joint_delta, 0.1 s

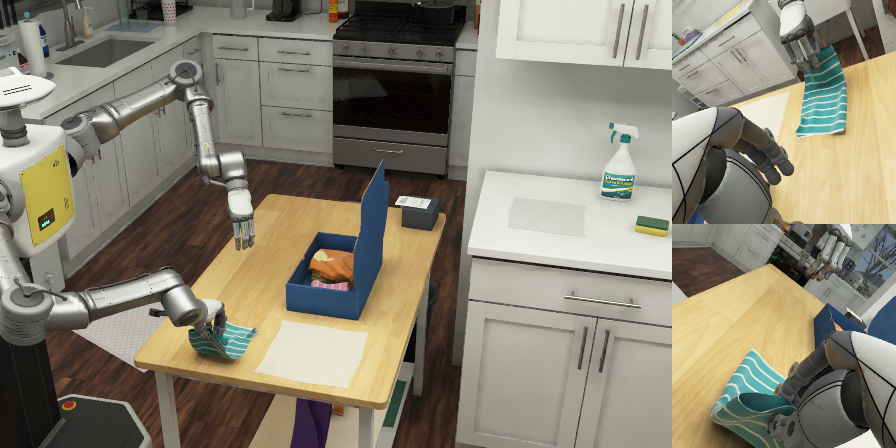R joints 56 58 -65 103 107 -42 -44, 608 -137 81, 1 20 -98, 11 97 20, 0, tips 18 46 133, 25 61 135, 6 62 134, -11 58 131. L joints 96 75 -114 124 84 -20 7, 577 215 172, 0 0 -100, -50 87 0, 44, tips 14 -21 134, 25 -81 135, 7 -81 135, -11 -81 131. Torso joints 740. Base. Camera 1273 -1701 1245, -18 87 -45, 98 21 0

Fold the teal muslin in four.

R556475448519409490617500t500504498i499495498m500500500r500501500 L500500500500500500500501t500500500m500500500r500500500 B500500500
